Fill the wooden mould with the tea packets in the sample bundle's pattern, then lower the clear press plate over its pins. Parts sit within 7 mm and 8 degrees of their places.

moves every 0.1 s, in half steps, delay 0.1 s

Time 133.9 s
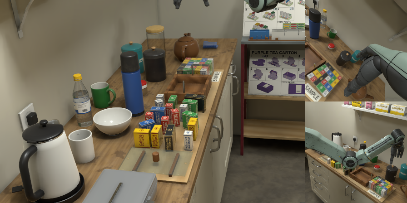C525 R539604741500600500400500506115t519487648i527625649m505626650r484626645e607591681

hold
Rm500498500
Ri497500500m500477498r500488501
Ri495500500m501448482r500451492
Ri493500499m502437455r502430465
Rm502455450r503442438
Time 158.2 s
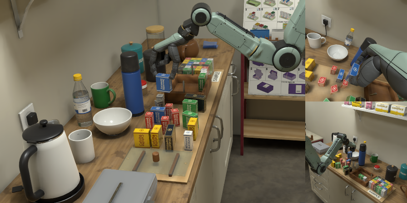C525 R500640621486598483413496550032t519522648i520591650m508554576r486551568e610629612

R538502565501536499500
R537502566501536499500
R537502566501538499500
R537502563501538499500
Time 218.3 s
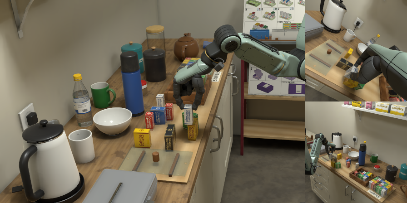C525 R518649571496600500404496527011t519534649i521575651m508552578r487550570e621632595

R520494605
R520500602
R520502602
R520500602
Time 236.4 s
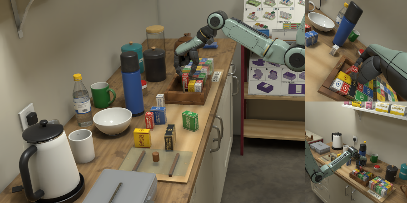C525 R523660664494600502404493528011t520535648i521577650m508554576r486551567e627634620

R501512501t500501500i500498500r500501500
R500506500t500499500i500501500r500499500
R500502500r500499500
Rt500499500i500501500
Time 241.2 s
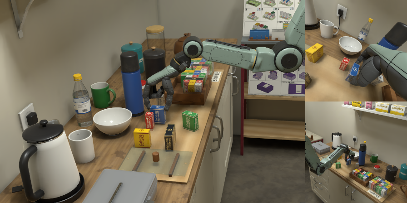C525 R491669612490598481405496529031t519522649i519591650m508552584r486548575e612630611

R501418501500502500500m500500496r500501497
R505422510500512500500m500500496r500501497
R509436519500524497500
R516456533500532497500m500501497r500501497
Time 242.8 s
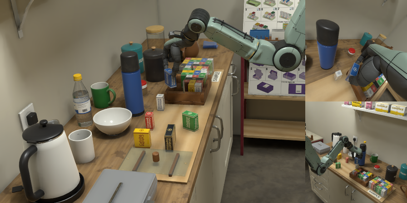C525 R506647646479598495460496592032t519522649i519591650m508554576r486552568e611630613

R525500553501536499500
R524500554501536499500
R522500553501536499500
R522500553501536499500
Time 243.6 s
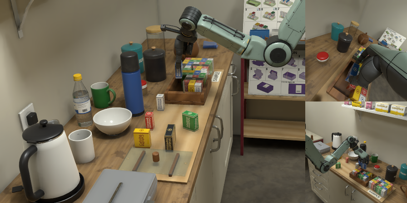C525 R517647672480598507518496598032t519522649i519591650m508554576r486552568e605627618

R510504522501516499500
R505502510501508499500
hold
R500500500
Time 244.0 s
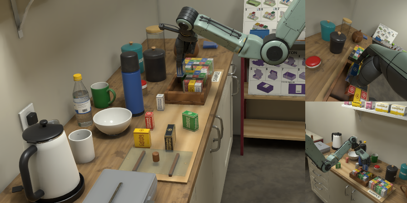C525 R519648676481598510529496596032t519522649i519591650m508554576r486552568e603625620

hold
R500502500
R499506499500498500500
R497512500
R497520500501498501500t499508499i502492499
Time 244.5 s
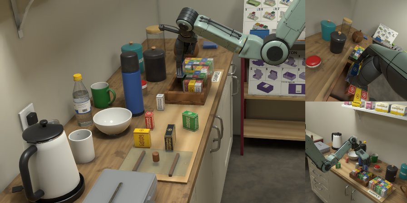C525 R519649676481598510528496596032t519522649i519591650m508554576r486552568e603625620

R500528500
R503532500
R504532501
R504532501
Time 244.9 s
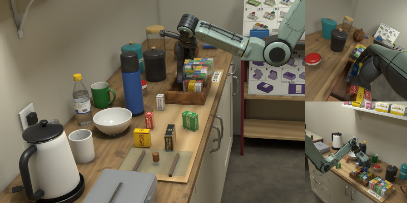C525 R519656676480598510527495596032t518522649i520591650m508554576r486552568e605626619

R503532500
R503526500
R504520501t501506499i500494499
R504514501t500502500i500498500
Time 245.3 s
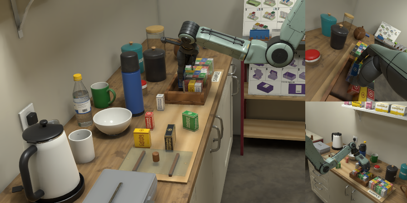C525 R519662676480598510527495596032t518522649i520591650m508554576r486552568e607627619

R501508501t500499500i500501500
hold
Rt500499500i500501500
Ri500501500
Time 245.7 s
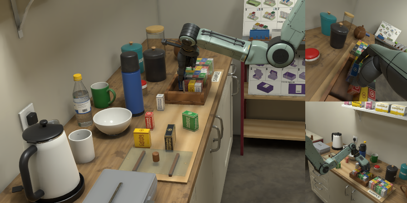C525 R520664677480597510527495596034t518520649i520592650m508554576r486552568e608628619

Rt500497500i500503500
Rt500493500i500506500m500499504r500498503
Rt501493500i500506500m500499507r500497507
Rm500500507r500497508
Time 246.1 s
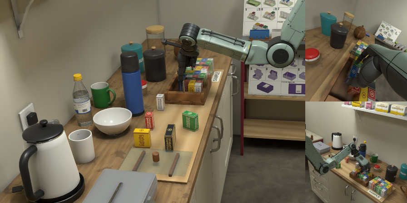C525 R520663677480597510527495596041t518515649i520597650m508553578r486551570e608628619

Rm500500507r500499507
R500498500t501504500i499498500m500500508r500499506
R500488497t501508500i500494500
R494480492t501510500i500491500
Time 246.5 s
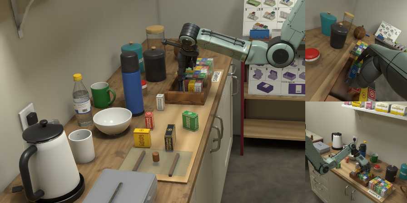C525 R520663676480598510527495596042t519515649i519598650m508553588r487548579e608628619

R480478474t500511500i500490500
R467480456499500499500t500505500
R458488442i500496500m500500499r500501499
R453494436t500498500i500499500m499500500r500501500
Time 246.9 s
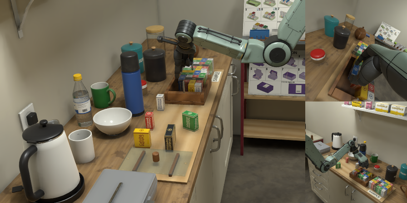C525 R514659669480598510527496596026t519525649i520588650m508553590r487548580e604626617

R452496431t500502500i500497500
R452498431t500501500i500498500
R452502431t500506499i500494499m500500498r500500498
R452504434497502500500t500502500i500498500m501500500r500499500
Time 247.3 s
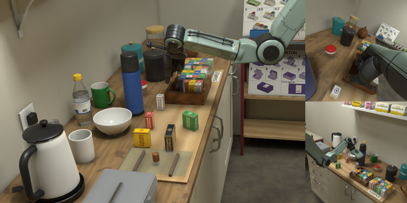C525 R504658654481598510527495596024t520526649i520585650m508553590r486549580e596622612

R456512441t500502500i500498500
R464520451t500505499i500495499m500500498r500500498
R477524468t500499500i499500500m499500501r500501500
R489522485t500499500i500502500r500500501
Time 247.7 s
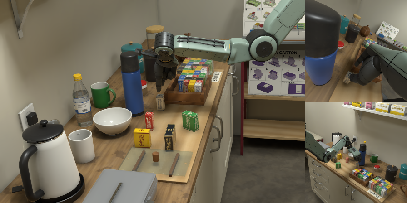C525 R496661643481598510528496596019t520529648i520582650m508553589r487548579e587616607

R498514496m500500502
hold
hold
hold
R501512501
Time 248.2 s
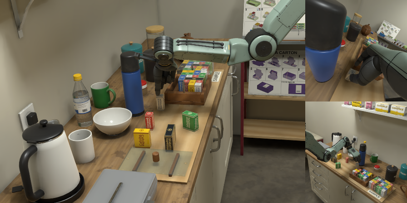C525 R494664641481598509528497596021t519528648i520584650m508552590r487548580e586615606

R501524501
R501528501501500499500
R500524500t500501500
R500518500t500505500i500497500
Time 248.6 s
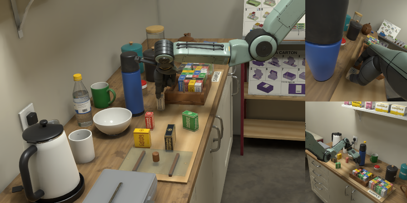C525 R494668641481598509528496596021t519528648i520584650m508552590r487548580e587615607

R500510500
Ri500497500
Rt500503500i500497500
Rt500503500i500497500
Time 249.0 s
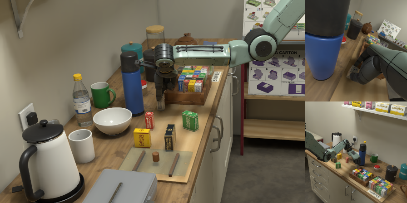C525 R494671641482598510528496596015t520533648i520581650m508552590r487548580e586615606

Rt500503500i500497500
Rt500503500i500496500
Rt500501500i500499500
R500498500t500504499i500496499m500500497r500500498
R500484500t501506498i501494498m500499496r500500496
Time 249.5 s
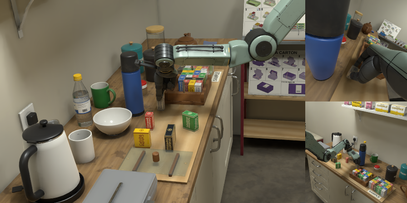C525 R494671641481598510528496596012t520535649i520579650m508552590r487548580e586615606

R500466500
R504442504t500507499i501493499m500500496r500500496
R509422511t500507499i501494499m500500496r500500497
R521418525m500500496r500500497
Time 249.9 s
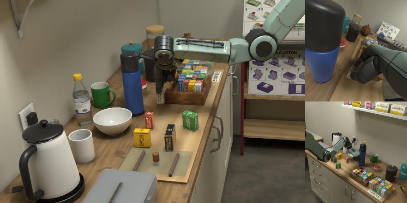C525 R495661642481598510528496596010t520536648i521578650m508552584r487548575e587615607

R536428541m500500496r500501497
R551452557
R561474569t501507498m500500496r500501497
R563492571
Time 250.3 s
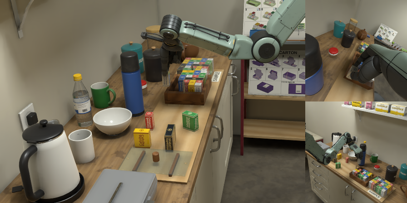C525 R504647652481598509528496596010t519536649i521578650m508552580r487549571e591618610

R557502565m500501497r500501497
R545506549
R528506531
R513506515m500501499r500502499
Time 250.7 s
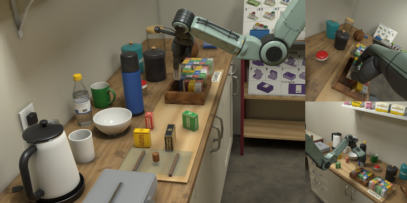C525 R515648664481598509528497596010t520536648i521578650m508553576r486550568e600624615

hold
hold
hold
R499504499504504501500
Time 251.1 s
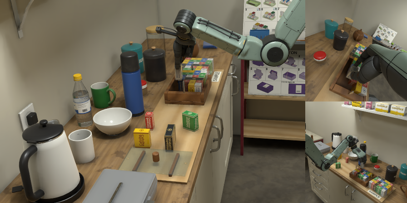C525 R516648665481598509528496596011t520536648i521578650m508554575r486552567e601625616

R498510496507506501500
R498520496
R500528500
R501532501
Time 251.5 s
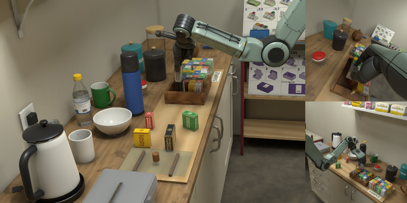C525 R516651665481597513531493595011t520536648i521578650m508554575r486552567e602625615

R504532501
R503532500
R501532501
R501530501
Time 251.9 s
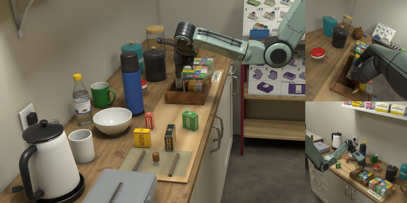C525 R516659665481597513531493595011t520536648i521578650m508554575r486552567e604626615

R503524500t501505499i500495499
R503516500t500502500i500498500
R501506501t500499500i500501500
hold
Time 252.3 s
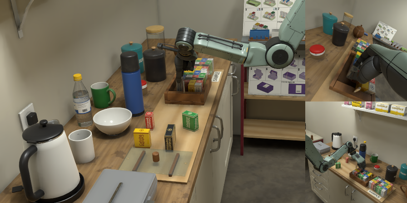C525 R517663666481597513531493595012t520536649i520579650m508554575r486552567e605627615

R500500500t500499500i500501500
Rt500499500i500501500
Rt500497500i500503500
Rt500493500i499506500m500499504r500498503
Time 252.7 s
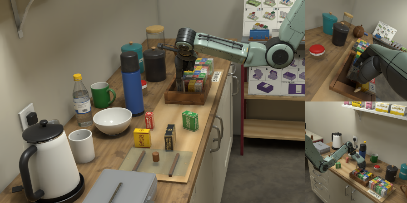C525 R517664666481597513531493595014t519534649i521580650m508554575r486552567e605627615

Rt500493500m500499507r500497507
Rm500500507r500497508
Rm500500507r500499507
R500498500m500500503r500500505
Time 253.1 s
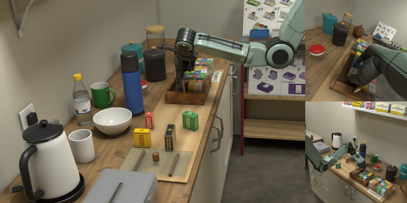C525 R517663666481597513531493595023t519527649i520586650m508553583r487549575e605627615

R500484500499496499500t500496500i500503500m500500503
R501470496500492497500t500493500i500507500m500500503r500500502
R500460479500482497500t500490500i500509500
R502458456498472496500t500491500i500508500m499500502
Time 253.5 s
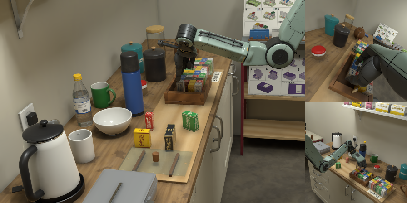C525 R517659665482598512526493596031t519522649i520591650m508553587r487549579e605627615

R504474433498468493500m500500502
R505492420498468493500
R503500413498466493500m500500501
R504502412498466493500
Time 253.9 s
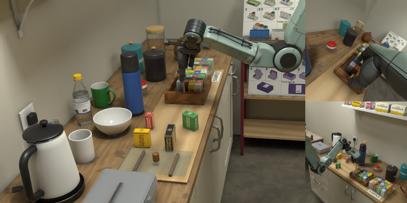C525 R518654649484599507501493600041t519515649i520597650m508553589r487549579e610629611

R503502413498466493500
R503500413498466493500
R504500412500466494500
R504502412501466493500
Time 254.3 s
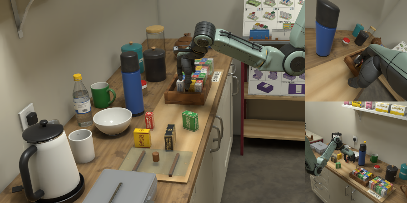C525 R519654629488599503475494597042t519514649i520597650m508553590r487549579e616632606

R503500413501466493500
R503500413500466494500
R504500412500466494500
R505504415501466493500
